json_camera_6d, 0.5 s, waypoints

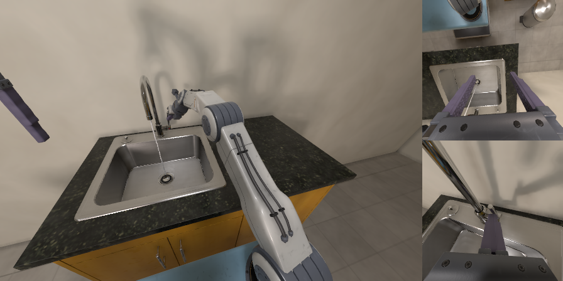R -236 -124 790, -56 20 80, 81 -8 58, 0. L -367 -3 256, 0 81 58, -97 15 -21, 80. Camera 1384, 0 -81 -58
{"right": {"position": [-0.236, -0.124, 0.790], "rotation": [-0.184, -0.976, 0.120, 0.810, -0.081, 0.581], "gripper": 0.000}, "left": {"position": [-0.367, -0.003, 0.256], "rotation": [0.258, 0.565, -0.784, -0.966, 0.151, -0.210], "gripper": 0.080}}

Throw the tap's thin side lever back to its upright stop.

{"right": {"position": [-0.241, -0.139, 0.803], "rotation": [-0.179, -0.979, 0.095, 0.807, -0.091, 0.584], "gripper": 0.000}, "left": {"position": [-0.367, -0.003, 0.257], "rotation": [0.258, 0.564, -0.784, -0.966, 0.151, -0.210], "gripper": 0.080}}
